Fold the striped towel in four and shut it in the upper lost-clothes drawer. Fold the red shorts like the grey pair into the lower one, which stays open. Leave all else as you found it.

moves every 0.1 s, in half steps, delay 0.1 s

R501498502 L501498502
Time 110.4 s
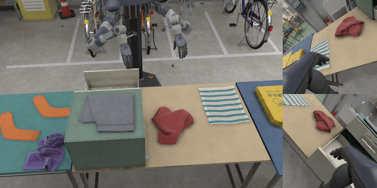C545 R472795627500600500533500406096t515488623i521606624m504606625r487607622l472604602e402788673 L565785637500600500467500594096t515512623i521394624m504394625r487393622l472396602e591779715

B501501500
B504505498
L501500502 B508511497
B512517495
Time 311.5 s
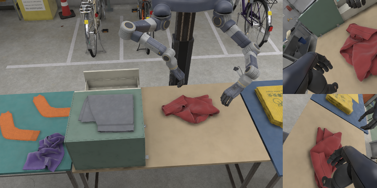C545 R555797567473596506593528476038t515521624i521573625m504574625r488573621l473575609e477710593 L632799524500600500592500539039t515480624i521426625m504426625r488425622l473423610e684758602

R541550513502484516500t500503499m500498500r500498500l500498500 L475512509500510500500t499501500i500499500m500499500r500501500l500501500
R541552513501484518500t500507498i500496499m500496499 L477514508500508500500t500501500m501500500
R539556512499484519500t500501500i501500500m500499500l500498500 L477514508500508500500m500501500r500501500
R539558512498484517500t500504500i500498500m500499500 L477514508500508500500t500495500i500502500m500502500
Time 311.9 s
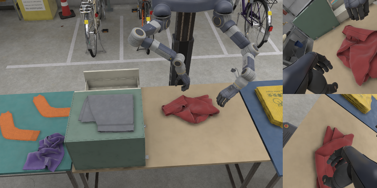C545 R565809569458591504590542491029t515526623i521569625m504571625r488570621l473573609e497716577 L626802525500600500595500531038t515480624i521426625m504426625r488426622l473424610e681760601

R539558512500484516500t500498501m500498500r500499500e581534463 L475514509500508500500t500499500i500501500m500501500l500501500
R534554511500486515500t500501500i500499500m500499500e579534470 L477514508498508501500t500495500m500501500
R530550510499488513500t500498500m500498500e571532480 L481510507498508501500t500502500m500499500
R523540508501490510500 L485508506500506500500
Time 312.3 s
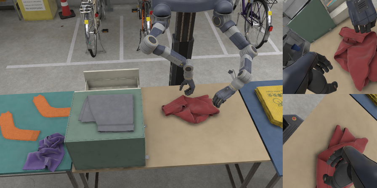C545 R571820571448585500585552500028t515526624i521569625m504570625r488570621l473572609e510722571 L622805526500600500597500526034t515477624i521427625m504428625r488427622l473425610e679761600

R516528506500492508500 L487506506
R507514504 L493502504500502500500
Lm500501500
L499498502
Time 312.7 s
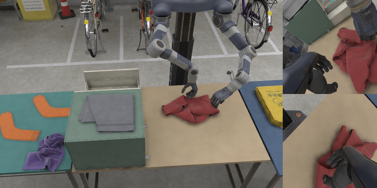C545 R575827571442582497581558505029t515525624i521569625m504569625r488569621l473572609e519726569 L619807527500600500597500523037t515479624i521427625m504427625r488427622l473425610e678762599

hold
hold
hold
R498498501
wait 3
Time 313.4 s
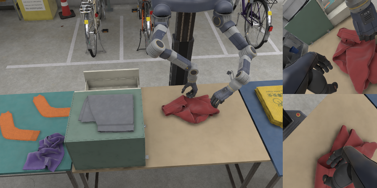C545 R575827571443582497582558505029t515525624i521569625m504569625r488569621l473572609e519726569 L619807527500600500597500523036t515479624i521427625m504428625r488427622l473425610e678762599

R500514500
R500526500
R499532502
R499530502
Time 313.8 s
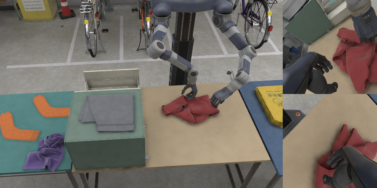C545 R575831571442582497582558505029t515525624i521569625m504569625r488569621l473572609e520728569 L619807527500600500597500523036t515479624i521427625m504428625r488427622l473425610e678762599

R497526503
R494520502
R490514503
R488508501e498502501
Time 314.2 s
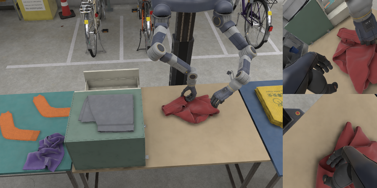C545 R574836571442582497582558505029t515525624i521569625m504569625r488569621l473572609e520733570 L619807527500600500597500523036t515479624i521427625m504428625r488427622l473425610e678762599

R484504500e490494501
R482502501
R482500501
R482498501
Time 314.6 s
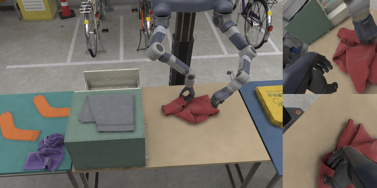C545 R571837571443582497582557505029t515525624i521569625m504569625r488569621l473572609e519732570 L619807527500600500597500523036t515479624i521427625m504428625r488427622l473425610e678762599

R485498500
R490500501
R494500502
hold
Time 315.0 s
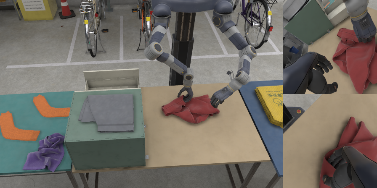C545 R568837571443582497582558505029t515525624i521569625m504569625r488569621l473572609e516732570 L619807527500600500597500523036t515479624i521427625m504428625r488427622l473425610e678762599

hold
R494498502
R488498501e481508505
R484500500e477518508
R484500502t500502500i500497500m500497500r499497500l500497500e479514508
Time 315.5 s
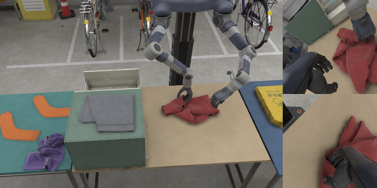C545 R567837571443582497582557505029t515525624i521569625m504569625r488569621l473572609e514732571 L620807527500600500597500523036t515479624i521427625m504428625r488427622l473425610e678762599

R490500503i500499500m500499500r499495500l500495500e487510506
R494500502t501509498i500496499m500498499r500495500l500495500e494504502
Rt500501500i499500500m500499500 Le503494495
Rt500507499i500496500m500498500r500497500l500497500
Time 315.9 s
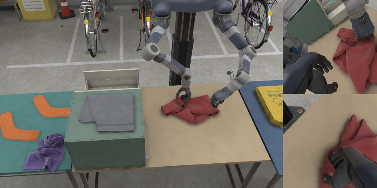C545 R565837571443582497582557505024t515528624i521567625m504567625r487565621l473567609e511734572 L619807527500600500597500523036t515479624i521427625m504428625r488427622l473425610e678762599

Rt499497502i500500501m500499501r500502500l500502500
Rt500497501i500501500m500501500r500498500l500498500
Rt500503499i500498499m500498499r500497500l500497500
Rt500501500i500498500m500498500r500499500l500499500
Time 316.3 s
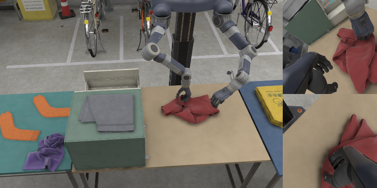C545 R565837571443582497582558505022t515529624i521566625m504566625r487565622l473567609e511734572 L619807527500600500597500523036t515479624i521427625m504428625r488427622l473425610e678761599

Rt500507499i500496500m500498500r500498500l500498500
Rt501513497i500494499m500497500
Rt502520493i500490497m500495498r500497500l500497500
Rt500496501i500501500m500501500r500497500l500497500
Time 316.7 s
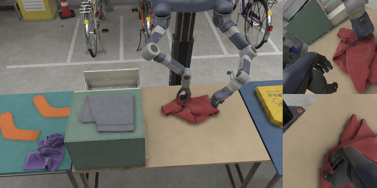C545 R565837571443582497582558505012t515536623i521562625m504564625r487562622l473564609e511734572 L619807527500600500597500523036t515479624i521427625m504428625r488427622l473425610e678761599

Rt500498501i500500501m500499500r500497500l500497500
Rt500505499i500496499m500498500
Rt501514495i499491498m500495499
Rt501514495m500495499r500498500l500499500
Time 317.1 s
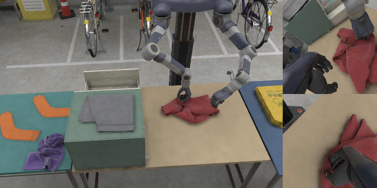C545 R565837571443582497582558505005t516540622i521559624m504561624r487559622l473560609e511734572 L619807527500600500597500523036t515479624i521427625m504428625r488427622l473425610e678761599

Ri499492498r500498500l500498500
Rm500497499r500497500
Rt501512495i500490497m500496499l500498500
Rr500498500l500498500
Rr500498500
Ri500490496m500496499
Rt501513495l500499500
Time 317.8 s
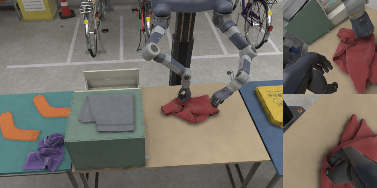C545 R565837571443582497582558505000t516543622i521558625m504557624r487555622l473557609e511734572 L619807527500600500597500523036t515479624i521427625m504428625r488427622l473425610e678761599

Ri500489496
Rr500499500
Rt501513494l500499500
R499496502499500498500 L495500504
R497494503501500496500t501514494r500499500 L489500505
R493490504500500494500 L482502509500502500500
R491486505502500491500 L475506513
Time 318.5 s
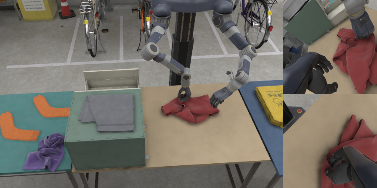C545 R565837571444583497582556505000t516544622i522558625m504557624r487554622l473555609e509734572 L618807527499600500597500523036t515479624i521427625m504428625r488427622l473425610e678761599

R491484505501500487500m501496498 L469508515500504500500
R489484505500500485500 L465508516498504501500
R488484508500500485500 L461508517499504502500
R488484508500500485500 L461508517501504502500
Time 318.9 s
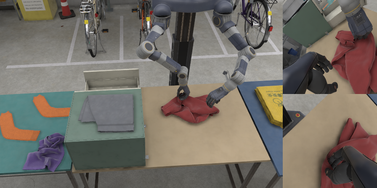C545 R563834571451587497587549505000t517544622i522559625m504557624r487553622l473555609e502732575 L612809530499600500598501520036t515479624i521427625m504428625r488427622l473425610e676763599

R487484506503502487500 L463508516500504500500
R487486506503502487500 L463508516498504501500
R488486508502500485500 L463508516499504502500
R488486508500500485500 L463508516e488502495
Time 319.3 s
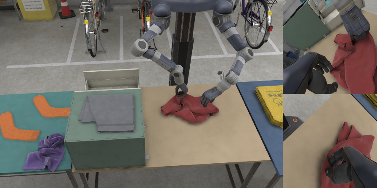C545 R561831572461592498592539505000t517544622i522559625m505557624r487553622l473555609e493732580 L604811533498600499598502517036t515479624i521427625m504428625r488427622l473425610e673765599

R486488510500502485500 L464508518501504502500
R486490510500502485500 L464508518
R486490510502502485500 L463508516499504502500
R484490509503502487500e467502530 L463508516499504502500
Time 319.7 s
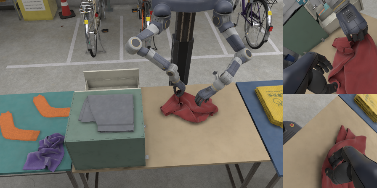C545 R558828574472596499596528504000t517544622i522559625m505557624r487553622l473555609e483732587 L596813537497600500599503515036t515479624i521427625m504428625r488427622l473425610e671766598

R484490511501502487500e467502532 L463508516501504502500
R484490511500502485500e465508539 L463508516500504500500
R486492510500502485500e469510538 L465506516498504501500
R486492510501500487500 L469506517
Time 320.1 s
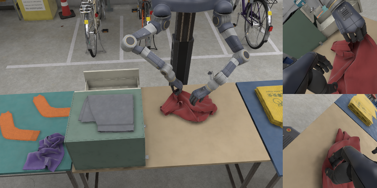C545 R555827575482598500598518503000t516544622i522559625m505557624r487553622l473555609e476732595 L587815540496600500599504512036t515479624i521427625m504428625r488427622l473425610e667768597

R488494510501500489500 L475506513501502502500
R491496507500502492500 L482504509501502502500
R495498505 L490502507
hold
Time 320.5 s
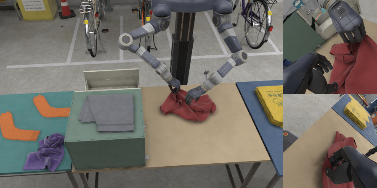C545 R553826577491600500600509502000t516544622i522559625m505557624r487553622l473555609e470735602 L581817542495600500599505510036t515479624i521427625m504428625r488427622l473425610e664769596

R501498502
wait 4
L502498501
hold
hold
hold
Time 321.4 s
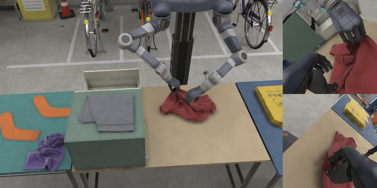C545 R552825577491600500600509502000t516544622i522559625m505557624r487553622l473555609e470735603 L581817542495600500599505510036t515479624i521427625m504428625r488427622l473425610e664769596

L495500505
L486502510500502500500
L478504517
L472506518
L468510519498502501500e488500495
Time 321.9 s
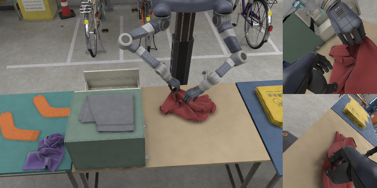C545 R552825577491600500600509502000t516544622i522559625m505557624r487553622l473555609e470735603 L578817544495600500599505509036t515479624i521427625m504428625r488427622l473425610e663770596

L469514521
L472514520500502500500
L474518520500504500500
L477520515
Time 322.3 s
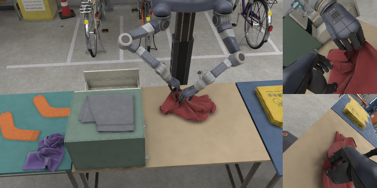C545 R552825577491600500600509502000t516544622i522559625m505557624r487553622l473555609e470735603 L571820548495600500600505507036t515479624i521427625m504428625r488427622l473425610e660770595

L481520514501502502500
L485522514
L489524513
L491528511
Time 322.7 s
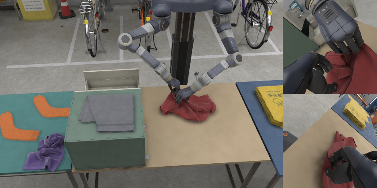C545 R552825577491600500600509502000t516544622i522559625m505557624r487553622l473555609e470735603 L567825551495600500600505506036t515479624i521427625m504428625r488427622l473425610e657772596

L493530510
L494530508
L496530507
L497524505
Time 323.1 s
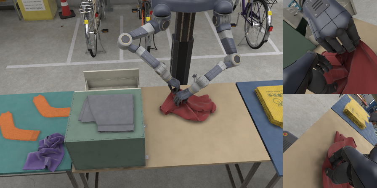C545 R552825577491600500600509502000t516544622i522559625m505557624r487553622l473555609e470735603 L565832553495600500600505506036t515479624i521427625m504428625r488427622l473425610e655775598

L501518504
hold
hold
hold
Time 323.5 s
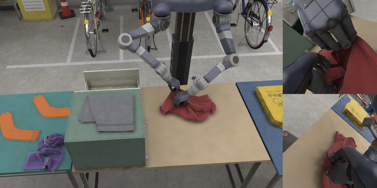C545 R552825577491600500600509502000t516544622i522559625m505557624r487553622l473555609e470735603 L564836553495600500600505506036t515479624i521427625m504428625r488427622l473425610e653776599

L502498506
L501500512e506498500
L504500515
L504498513
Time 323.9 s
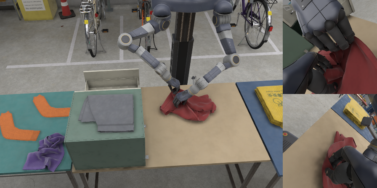C545 R552825577491600500600509502000t516544622i522559625m505557624r487553622l473555609e470735603 L564836555495600500600505506036t515479624i521427625m504428625r488427622l473425610e654776599

L503500510
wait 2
Lt500498500i500502500m500501500r500502500l500502500
Lt500493499m500502500r500505500l500505500
Lt501485497i500506499m500504499r500505500
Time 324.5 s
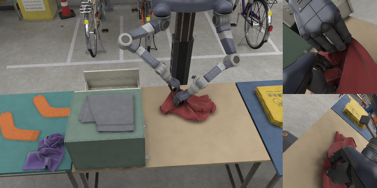C545 R552825577491600500600509502000t516544622i522559625m505557624r487553622l473555609e470735603 L564837556495600500600505506036t515479624i521427625m504428625r488427622l473425610e655777600

Lt502479494i500510498m500506498r500505500l500504500
Li500510498m500506498r500504500l500503500
Lt501489497m500505499r500504500l500504500
Li500504500m500504500r500503500l500504500
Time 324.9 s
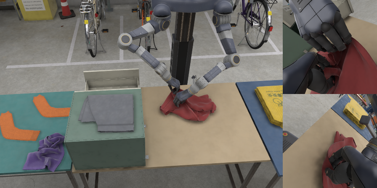C545 R552825577491600500600509502000t516544622i522559625m505557624r487553622l473555609e470735603 L564836556495600500600505506009t517460619i521437623m504434623r488433622l472431610e655777600

Lt500497500i500504500m500504500r500503500l500504500
Lt500497500i500504500m500504500r500503500l500504500
Lt500495499i500505499m500504500r500504500l500504500
Li499505499m500504500r500504500
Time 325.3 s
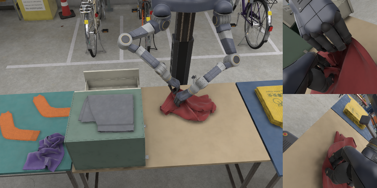C545 R552825577491600500600509502000t516544622i522559625m505557624r487553622l473555609e470735603 L564836556495600500600505506002t517456619i521440624m504438624r488437622l472435610e655777600

Lt500494498i499506498m500504499r500504500l500503500
Lt500493498i499507498m500504499l500503500
Li500507498m500504499r500502500
Lr500502500
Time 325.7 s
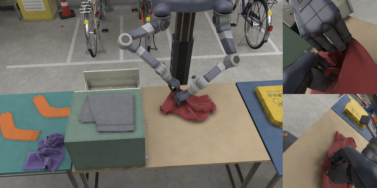C545 R552825577491600500600509502000t516544622i522559625m505557624r487553622l473555609e470735603 L564836556495600500600505506000t517456620i520440624m504440624r488441622l472439610e655777600

Lt500492497i500509498m500505499r500502500l500502499
hold
Lt500491497i500509497
Lt500490496i500509497m501505498r500502500l500501500
hold
Lt500490496i499510497m500506498l500501500
hold
Lt500489496r500501500l500501500
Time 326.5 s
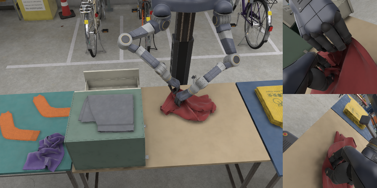C545 R552825577491600500600509502000t516544622i522559625m505557624r487553622l473555609e470735603 L564836556495600500600505506000t517456621i520441625m503442625r488445622l472443609e655777600

Li500511496l500502500
Lt501488495m501506497r500501500
Lr500501500
R501496502 L502496501
R501492502499500498500 L506486498
R499484504 L512476497
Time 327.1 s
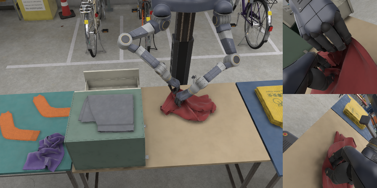C545 R552825577491600500600509502000t516544622i522559625m505557624r487553622l473555609e470735603 L565836556495600500600505506000t517456621i521441625m504442625r488447622l472445609e655777600

R495478505501502498500 L515466496498498501500
R495472505 L519458495
R497468503499502498500 L523452494500498500500
R496464501499502498500 L526450495501496498500
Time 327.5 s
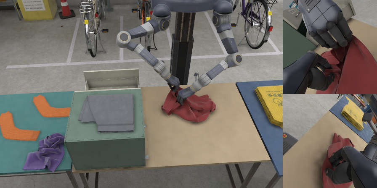C545 R551820578493600500600507501000t516544622i522559625m505557624r487553622l473555609e468733606 L568828554494600499600506507000t517456621i521441625m504442625r488447622l472445609e658775600

R497464503501502498500e491480511 L529450498e526482495
R498464501501504498500e493480510 L530452502500498500500e529484498
R498464501499504498500e493482510 L531454506500496500500e528488503
R498466501499504498500e493484512 L534456509499496498500e526488505
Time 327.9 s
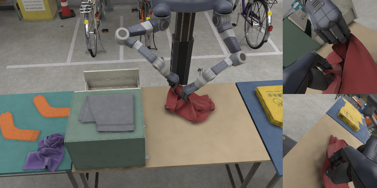C545 R550812577495600501600505499000t516544622i522559625m505557624r487553622l473555609e466729609 L574818553495600499599505509000t517456621i521441625m504442625r488447622l472445609e664772599

R498464501499502496500e492486515 L536458511499496498500
R500464500499502496500e493486512 L537460513501496498500
R500464500501504498500 L538460516501496498500
R500464500501504498500 L540460518501496498500
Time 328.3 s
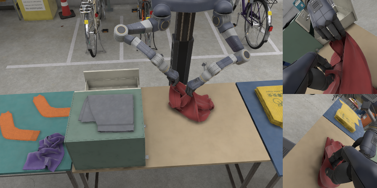C545 R550805577497600500600503496000t516544622i522559625m505557624r487553622l473555609e464725612 L582809555497600499599503513000t517456621i521441625m504442625r488447622l472445609e670770601

R498466499 L543462519501496498500
R498466499499502498500 L541462520499496498500
R500464500499504498500 L541462520499496498500
R500464500499504498500e496482509 L541462522501496498500
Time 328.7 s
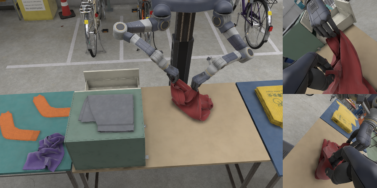C545 R549797576499600500600501494000t516544622i522559625m505557624r487553622l473555609e463722615 L591800559498600499599502516000t517456621i521441625m504442625r488447622l472445609e677769605

R498464501e498480509 L541462522501496498500e528482513
R498464499499502498500e496480509 L539460520501496498500
R499464498499504498500e500482506 L537462521501496498500
R500466500 L537462521499496498500
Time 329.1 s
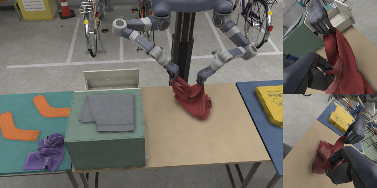C545 R549789575500600500600500492000t516544622i522559625m505557624r487553622l473555609e462718617 L600792563500600500598500519000t517456621i521441625m504442625r488447622l472445609e683766609

R498466501500502500500 L537460521500496500500
R499464498502504499500 L537460521
R499464498 L537460523500498500500
R499464498500502500500 L536460523500496500500
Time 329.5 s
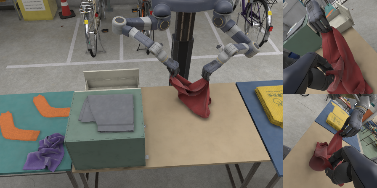C545 R549782575501600501599499489000t516544622i522559625m505557624r487553622l473555609e461715619 L608783567500600499598500521000t517456621i521441625m504442625r488447622l472445609e689764613

R498464499i498488496e500478506 L536462523
R499464498500504500500 L536462523502498499500
R499464498 L534460526502496499500
R500466500500502500500 L534462524
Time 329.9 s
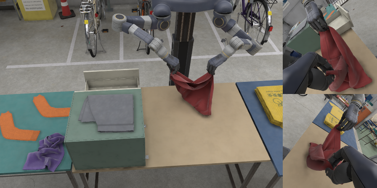C545 R548773574501600501599499487000t516544622i521559626m505557624r487553622l473555609e462710621 L616774573500600500597500524000t517456621i521441625m504442625r488447622l472445609e694761619

R498468499500502500500r500499499 L531464522499498498500
R498474499500502500500 L527470522e516482514
R500480500500502500500 L519478516500498500500e514486513
R500486500 L511484511
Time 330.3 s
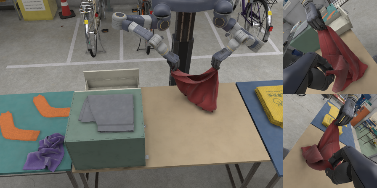C545 R548768573501600501599499486000t516544622i521559626m505557624r487553621l473555609e462708622 L622768576500600499597500525000t517456621i521441625m504442625r488447622l472445609e697758621

R500492500 L506492507
hold
hold
Rl500499500
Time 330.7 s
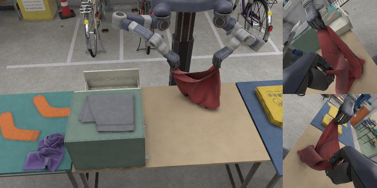C545 R548767573500600501599500486000t516544622i521559626m505557624r487553621l473555609e462707622 L623767577500600499597500526000t517456621i521441625m504442625r488447622l472445609e698757623

hold
hold
hold
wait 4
R500490506 L502490506
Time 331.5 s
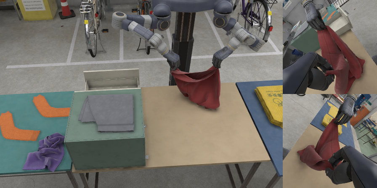C545 R548767573500600501599500486000t516544622i520559626m505557624r487553621l473554609e462707622 L623767577500600500597500526000t517456621i521441625m504442625r488447622l472445609e698757622

R500482508e497504505 L502482508
R499472513e496510507 L501472512
R498464515500502500500e495504512 L502464516
R498458515 L502458516
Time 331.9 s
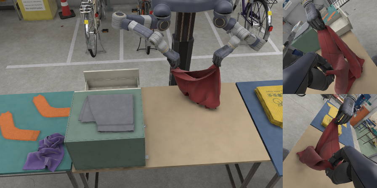C545 R548762575501600500599499486000t516544622i520559626m505557624r487553621l473554609e461708624 L623762579500600499597500526000t517456621i521441625m504442625r488447622l472445609e699754621

R498456517e498498509 L503454518
R499454519e497508505 L503454518
R499452519e497506505 L503454518
R498454517e498508501 L503454518
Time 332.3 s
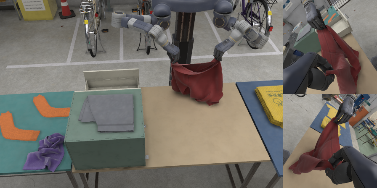C545 R548754578501600500599500485000t516544622i520559626m505557624r487553621l473554609e460708626 L624754582500600499597500526000t517456621i521441625m504442625r488447622l472445609e701749619

R498454517e498510499 L503452518502498499500
R498452517500500500500e499502498 L503452518
R498452517e501500496 L503454518
R498454517e502504491 L503454518
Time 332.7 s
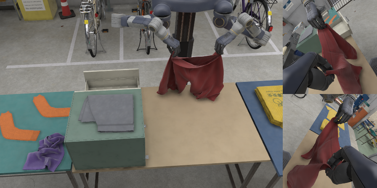C545 R547744581501600500599499485000t516544622i520559626m505557624r487553621l473554609e460709626 L624744585500600500596500527000t517456621i521441625m504442625r488447622l472445609e702741616

R498454517e502502491 L503454518
R498456517e504502486 L502456516
R498462515e503508482 L502462516
R499472513498502501500e503504489 L501470512
